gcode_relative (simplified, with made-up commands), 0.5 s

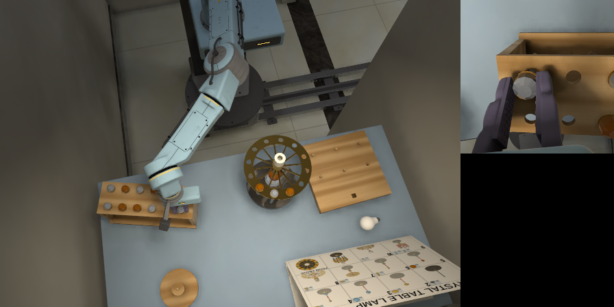R 756 -276 916, 30 -2 -95, -7 -100 0, 21. Base. Camera 996 -148 1947, -35 6 -94, 21 98 -2

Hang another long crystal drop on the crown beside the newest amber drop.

G91 G1 X1.2 Y0.8 Z83.8 A0.0 B0.0 C0.0 S0.0
